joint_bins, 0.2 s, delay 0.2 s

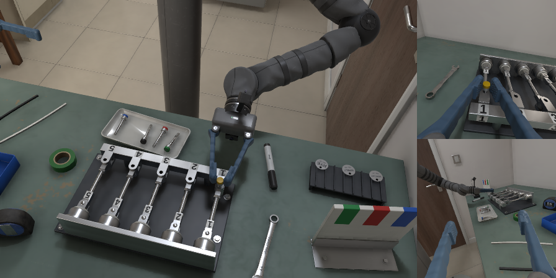R joints 8 65 -23 95 -49 78 -121, 451 -270 158, 16 98 -8, 99 -16 -2, 124. L joints 22 62 -56 117 -12 -64 -67, 593 346 89, 96 10 -24, 11 -99 0, 14. Camera 1017 443 738, -61 -19 -77, -34 94 4

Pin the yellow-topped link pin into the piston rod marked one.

128 128 128 128 128 128 128 255 128 128 128 128 128 128 128 57
